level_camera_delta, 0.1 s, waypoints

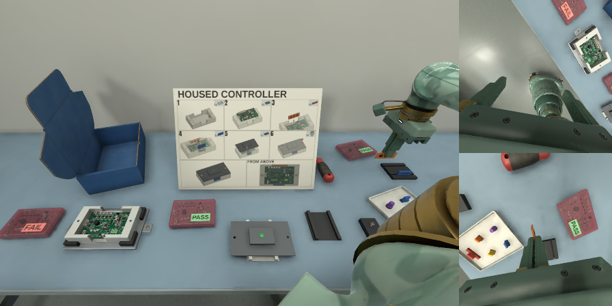R 476 387 444, 2 100 0, 0 0 100, 2. L -416 254 46, 0 100 0, 78 0 63, 110. Base. Head -39 42. Camera 496, 0 66 75, 100 0 0

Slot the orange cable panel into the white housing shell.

R390490460499501502498 L500499500500500500500 B500500500 E505499
